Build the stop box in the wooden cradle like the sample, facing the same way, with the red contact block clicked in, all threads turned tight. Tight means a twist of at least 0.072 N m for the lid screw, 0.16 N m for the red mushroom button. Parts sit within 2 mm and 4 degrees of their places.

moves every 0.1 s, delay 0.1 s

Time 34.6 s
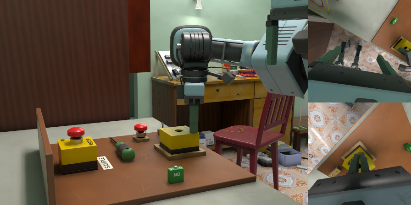C511 R525559460499600500477500403008e532507537 L566513403500600500439500579110e608477340

R500500500500555500500
R500500500500556500500
R500500500500556500500
R500500500500556500500
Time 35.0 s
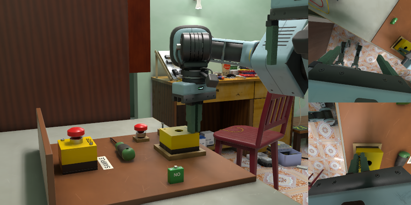C511 R525559460499600500412500452008e532507537 L566513403500600500439500579110e608477340

R499500500500556500500
R499500500500556500500e499504501
R500500500500555501500
R500500500500555501500
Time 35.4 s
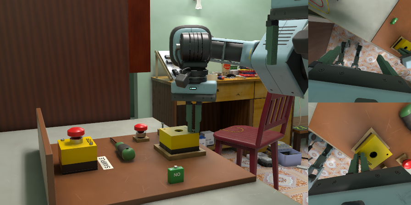C511 R525559460500600500406500533008e532507537 L566513403500600500439500579110e608477340

R500500500500556500500
R500500500500556500500
R500500500500556500500
R500500500500556500500
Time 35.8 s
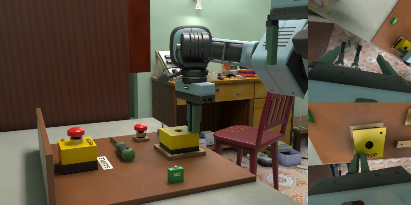C511 R525559460499600500461500592008e532507537 L566513403500600500439500579110e608477340

R500500500500556500500
R500500500500555500500
R500500500500556500500
R500500500500556500500
